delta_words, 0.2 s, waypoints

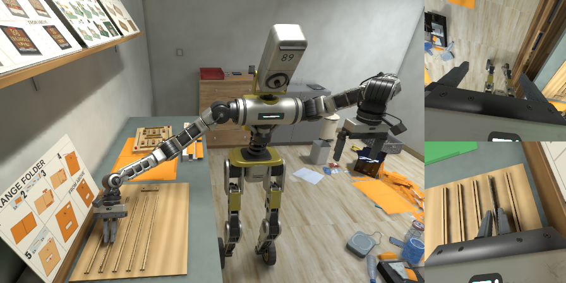R -365 723 569, 5 76 -64, -100 0 -8, 13. L 455 377 609, 0 100 0, -100 0 -9, 110. Base. Camera 1603, 1 48 88, 100 -2 0

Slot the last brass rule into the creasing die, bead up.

R right 0 close 13 L right 0
